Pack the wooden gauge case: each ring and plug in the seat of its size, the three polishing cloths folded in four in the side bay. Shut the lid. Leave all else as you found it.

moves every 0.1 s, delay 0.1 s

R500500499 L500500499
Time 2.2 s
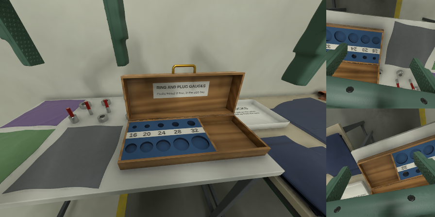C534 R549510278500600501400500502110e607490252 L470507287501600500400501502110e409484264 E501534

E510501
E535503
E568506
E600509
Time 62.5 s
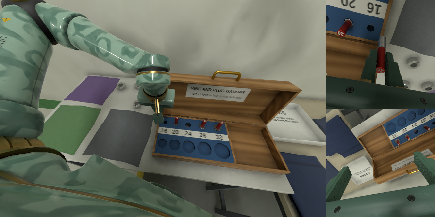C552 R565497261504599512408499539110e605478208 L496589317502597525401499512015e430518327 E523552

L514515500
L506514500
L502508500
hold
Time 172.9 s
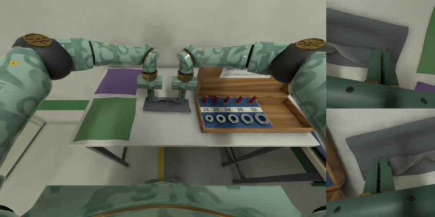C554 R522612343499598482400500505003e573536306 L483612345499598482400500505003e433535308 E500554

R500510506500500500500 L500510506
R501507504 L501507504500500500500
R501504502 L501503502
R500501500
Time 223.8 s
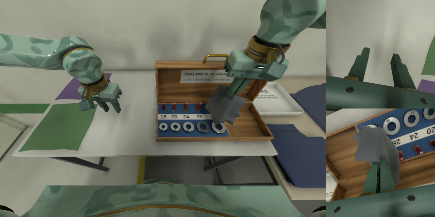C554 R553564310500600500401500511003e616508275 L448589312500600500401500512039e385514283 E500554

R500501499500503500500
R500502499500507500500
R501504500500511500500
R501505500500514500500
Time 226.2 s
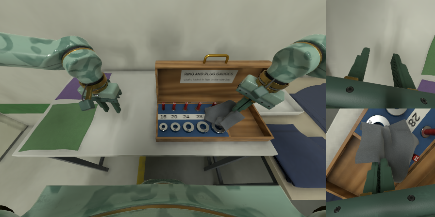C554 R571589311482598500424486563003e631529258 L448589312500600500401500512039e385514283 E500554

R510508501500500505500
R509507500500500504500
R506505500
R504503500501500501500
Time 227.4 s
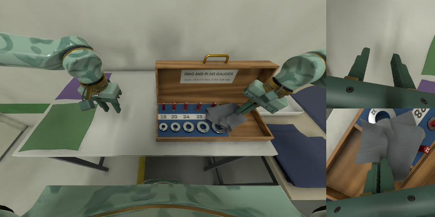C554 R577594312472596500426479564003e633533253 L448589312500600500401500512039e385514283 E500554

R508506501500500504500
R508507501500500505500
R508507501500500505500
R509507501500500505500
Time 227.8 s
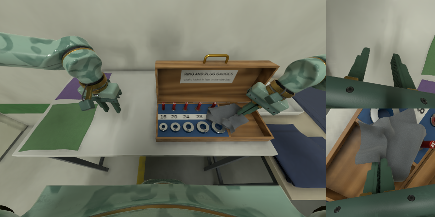C554 R580597312466594500427474564003e634534250 L448589312500600500401500512039e385514283 E500554

R508507500500500505500
R508507501500501504500
R508507501500501504500
R508508501500500505500
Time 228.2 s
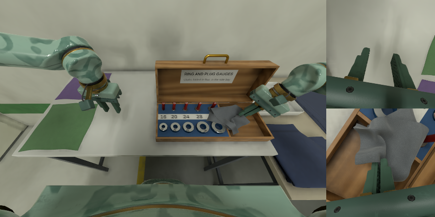C554 R584600313459591500430469564003e635536248 L448589312500600500401500512039e385514283 E500554

R509507501501500505500
R509507501500500504500
R509507501500500504500
R508507502500500504500
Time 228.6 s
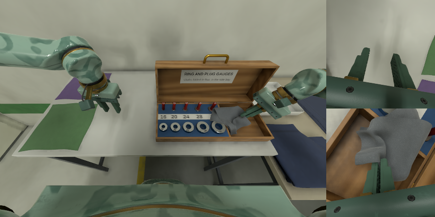C554 R587603313453588499432464564003e635537247 L448589312500600500401500512039e385514283 E500554

R508507501500501504500
R508507501500500504500
R509507501500500504500
R509506501500500504500
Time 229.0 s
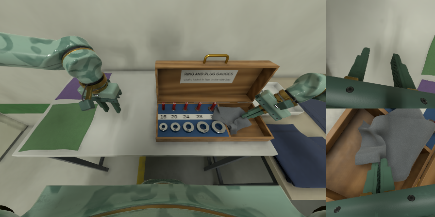C554 R591607314448585499434460564003e635538248 L448589312500600500401500512039e385514283 E500554

R509506501500500504500
R509507501500500504500
R509507502500500504500
R508506502500501503500
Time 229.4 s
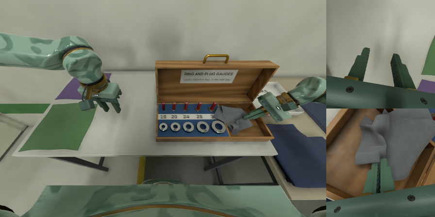C554 R595610315442582499437456564003e634538249 L448589312500600500401500512039e385514283 E500554

R507505501500500503500
R506504500
R504503500500500501500
R503502500500501501500
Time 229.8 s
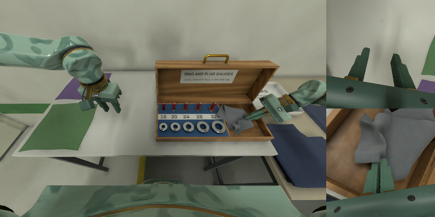C554 R598612315439580499438454564003e634539250 L448589312500600500401500512039e385514283 E500554

R502501500
hold
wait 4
R501500500
hold
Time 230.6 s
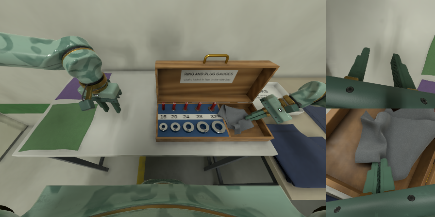C554 R598612315439579500439453564003e634539250 L448589312500600500401500512039e385514283 E500554

hold
hold
R497494499500499498500 L499499499498497500500
R494488498500499495500 L497499498497494500500
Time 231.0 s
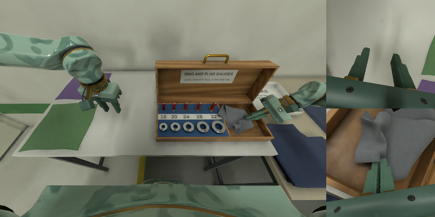C554 R598612315440580499438454564003e634539250 L448589311500600499401500510039e385514283 E500554

R491480498501500492500 L495499497495491500500
R489476497501500490500 L493499497493488499500
R488474497500499490500 L493499497492486499500
R488475498500499490500 L493499497491485499500
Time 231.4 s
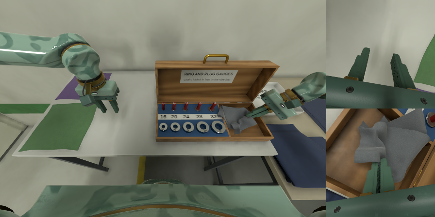C554 R594603314451587500433462563003e635537246 L445589310502599490400501494039e384515282 E500554

R490477498500500490500 L494498497491485499500
R491478497500500491500 L494498497491485498500
R491478496500500492500 L494499496492485498500
R491480497500501493500 L494499497492485497500
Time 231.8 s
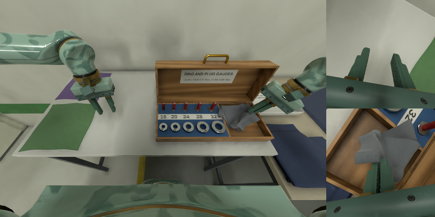C554 R590593313463593500428471564003e635535246 L443588309508597478404502472039e381517280 E500554

R492481497499501493500 L494499498492485497500
R492481497499501494500 L495499498492486497500
R491478497500501493500e498490507 L496499498495491497500
R490474495499501491500e498487510 L498499498497495498500
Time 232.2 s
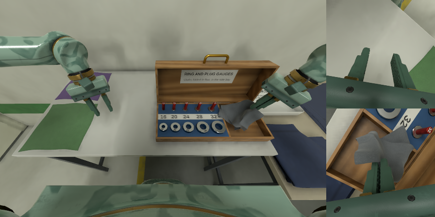C554 R586585312473596501427479565003e635533248 L440589309518594470411502454039e378520278 E500554

R489471494499502490500e496486512
R489471495499502490500e495486513 L499501500499499500500e500500499
R489472496500502491500e498491509 L499500500499497499500e498502498
R490476496500502492500e493485513 L498499499497494498500
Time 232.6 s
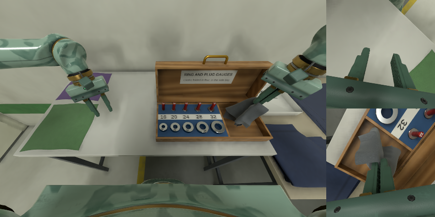C554 R582573310487599501427490568003e633527253 L440589309520593469413502450039e378521278 E500554

R490480496499502493500e493484513 L497498498495490496500
R491483497499502495500 L497498498493487495500
R491488497499502496500 L497499498493486494500
R490489498500502497500 L498499498493486493500
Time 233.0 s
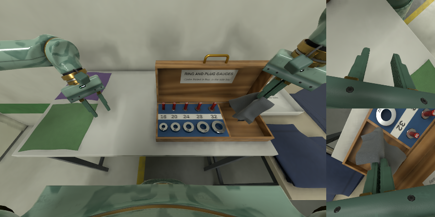C554 R578565309495600500429496570003e630521257 L439587308532588465423503436039e375523274 E500554

R488490497500503497500 L498499498493486493500
R488492497499504498500 L499499498493486492500
R488493497500504498500 L500498499494487491500
R487494498500504499500 L500498499494487491500
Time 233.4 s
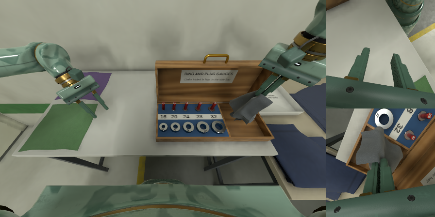C554 R573562308499600500433499574003e628518261 L438587307549580465438504422039e371528269 E500554

R485495497500504500500 L500498498494487491500
R483496497499505500500 L500499498494488491500
R477496497500508500500 L500499500497493494500
R470496496500510500500 L500500500499497498500
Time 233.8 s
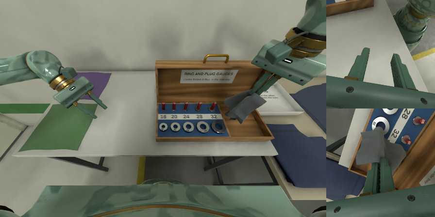C554 R565560307500600500439500579003e624515267 L438587307563571468452504413039e368531264 E500554

R467496495500511500500
R469495495500510500500
R480497497500506501500 L500499499
hold
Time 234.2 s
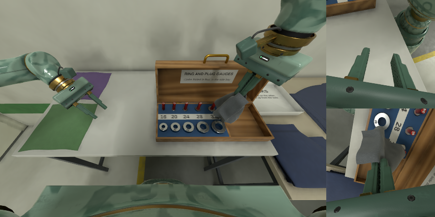C554 R553558305500600500450500587003e618512275 L438587307564570469452504412039e368531264 E500554

hold
R501499499
R500499499500500500500
hold
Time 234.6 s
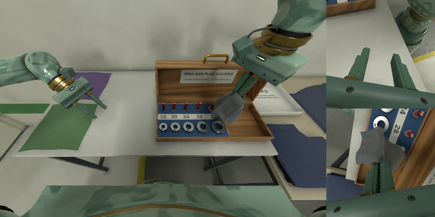C554 R553558305499600500450499587003e618512275 L438587307564571469452504412039e367531264 E500554

L501500500
L502500500
hold
hold
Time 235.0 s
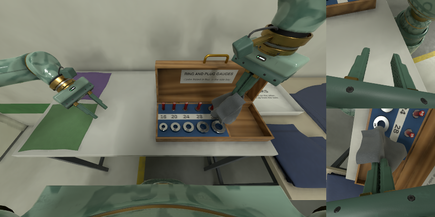C554 R553558305499600500450499587003e618512275 L439587307564571469452504412039e368531264 E500554

hold
hold
hold
hold
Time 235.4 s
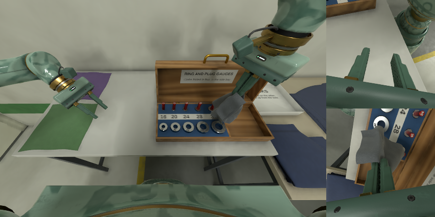C554 R553558305499600500450499587003e618512275 L439587307564571469452504412039e368531264 E500554

R486498498500505500500
R472496496500510500500
R465495495500511499500
R465495495500511500500
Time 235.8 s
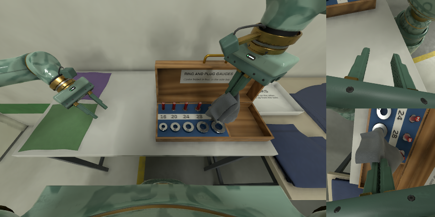C554 R543557304500600500460500592003e612510281 L439587307564571469452504412039e368531264 E500554

R466495495500511500500
R468495495500511501500 L501499499500499499500
R474496497500509501500 L500499499498495496500
R481497498500506500500 L500499499496490492500
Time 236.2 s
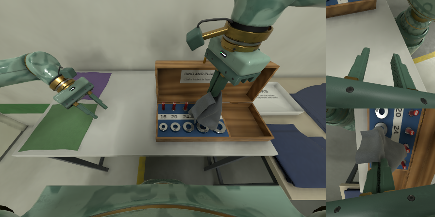C554 R530555302500600500475500597003e601508289 L439587307566569470455504411039e367532263 E500554

R484498498500505500500 L501499500495487490500
R484498498500505501500 L501498499495487489500
R484499499500505501500 L501499500496487489500
R484499500500505500500 L501499500496487488500
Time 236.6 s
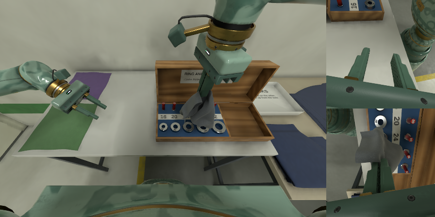C554 R523554302500600500482500598003e595507293 L439586307580556479473503404039e364536256 E500554

R483499501500505500500 L501500500497487488500
R483499501500505500500 L500500500498487488500
R483499501500505500500 L500500500498487488500
R482500502500505500500 L501500501499488488500
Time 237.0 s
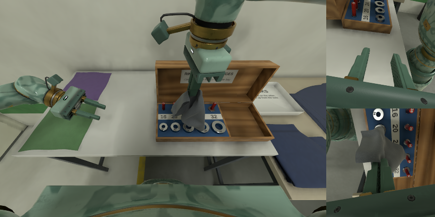C554 R516554302500600500490500599003e588506296 L439586307592540493492503400039e362539249 E500554

R478500503500506500500 L500500501499489490500
R474501505500508500500 L500501501500491491500
R470501506501509501500 L500501500500493492500
R467502506501509501500 L500501500500494494500
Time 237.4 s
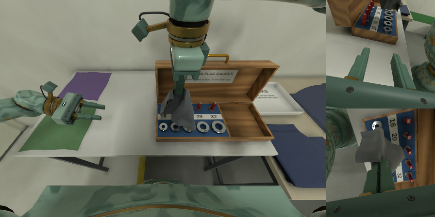C554 R505555305500600500501500600003e577506300 L439587308596527506505502400039e361541245 E500554

R466501506500509500500 L500500500500495495500
R467501507500510500500 L500500500500495495500
R467502507500510501500 L500500500500495494500
R467502506501509501500 L500501500500494494500
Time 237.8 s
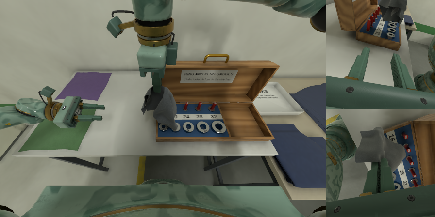C554 R491555308500600500515500599003e563506302 L439587308597519513513501401039e361541243 E500554

R468501506501509500500 L500500500500494495500
R469501506501509500500 L500500500500495496500
R473501506500508500500 L500500500501496496500
R478501505500506501500 L500501500500497496500
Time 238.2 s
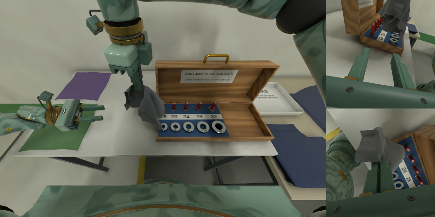C554 R478556310500600500527500596003e549507302 L439587309597512521521501402039e361542242 E500554

R483500504501505501500 L500500500500497497500
R488500502501504501500 L500500500500498498500
R494500500
hold
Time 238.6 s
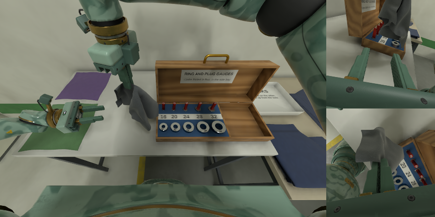C554 R472556311500600500533500594003e544507301 L439588309597509523524500403039e361542242 E500554

hold
hold
hold
hold
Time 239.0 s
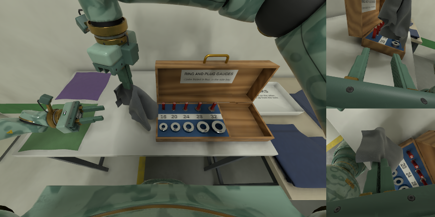C554 R472556311499600500533500594003e544507301 L439588309597509523523500403039e361542242 E500554

hold
hold
hold
hold
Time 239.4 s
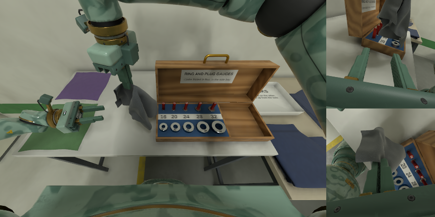C554 R472556311499600500533500594003e544507301 L439588309597509523523500403039e361542242 E500554

hold
hold
hold
hold
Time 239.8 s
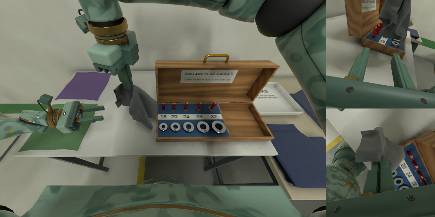C554 R472556311499600500533500594003e544507301 L439588309597509523523500403039e361542242 E500554

hold
hold
hold
hold
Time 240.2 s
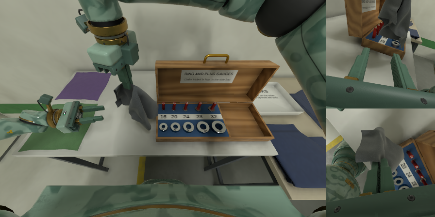C554 R472556311499600500533500594003e544507301 L439588309597509523523500403039e361542242 E500554

hold
hold
L501499499
L503497498500498500500
L506494498500496499497
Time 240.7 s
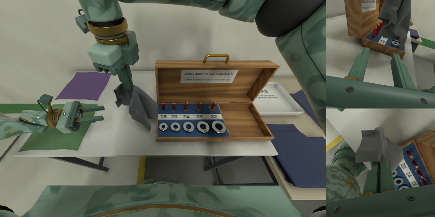C554 R472556311499600500533500594003e544507301 L439587308597509524524500403039e360542241 E500554

L509490496501493499500
L511487495501492499500
L513486495501491499500
L514485495501490498495
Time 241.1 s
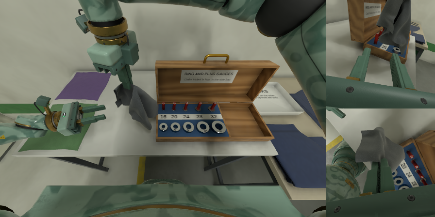C554 R472556311499600500533500594003e544507301 L444582307593507535535500406036e360541236 E500554

L514485495501490498500
L513487495501491498500
L508492497500495499500
hold
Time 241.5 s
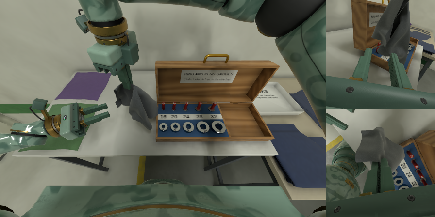C554 R472556311499600500533500594003e544507301 L449578305589504546546500411031e359540232 E500554

hold
hold
Le499498501
hold
Le499499501
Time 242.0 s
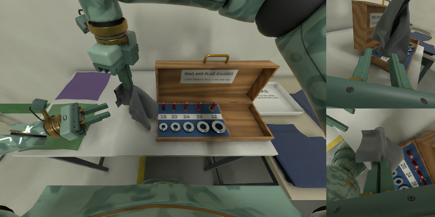C554 R472557311499600500533500594003e544507301 L449578306589504546546500411031e360540232 E500554

Le499499501
Le499499500
Le499499500
Le499500500
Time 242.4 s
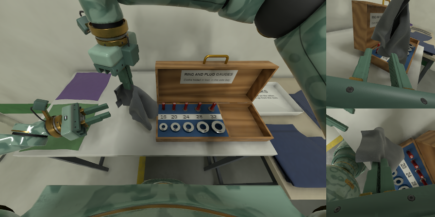C554 R472557312499600500533500594003e544508301 L449578306589504546546500411031e360540233 E500554

R500499500 Le499499500
Le499499500
L500500499500499500500e499499500
Le499499500
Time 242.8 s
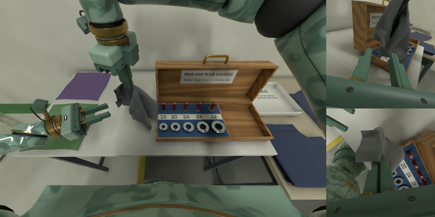C554 R472557312499600500533500594003e544508301 L449578306589504546546500411031e360540233 E500554

Le499499500
L500499500
Le500486512
L501498500500500500497
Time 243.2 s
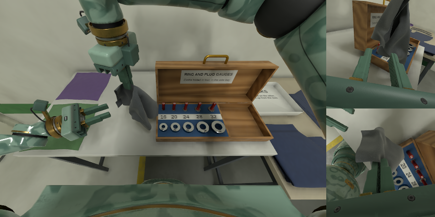C554 R472557312499600500533500594003e544508301 L449578306588504547547500412031e360539233 E500554

L510496501500498499500
L519493503501496499500
L525493505
L525495507500497499500e503530505
